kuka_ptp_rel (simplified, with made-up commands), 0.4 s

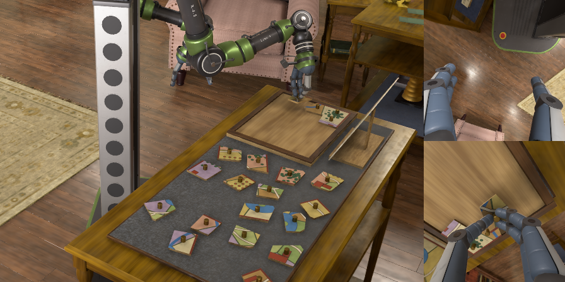R joints -26 12 97 -43 -108 -101, 512 -88 874, 0 -1 -100, -38 92 -1, 2, tips 0 -10 146, 12 10 147, -12 9 147. L joints 0 -46 122 0 -107 0, 128 221 739, 16 0 -99, -99 0 -16, 126, tips 0 75 145, 12 -74 147, -12 -74 147. Torso joints 634. Base. Camera 217 -2001 1826, 0 85 -52, 100 3 6

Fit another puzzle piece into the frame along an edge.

R: PTP_REL {A1 -1.32, A2 2.12, A3 -5.94, A4 0.46, A5 2.75, A6 2.93}
R: GRIP(0.0)
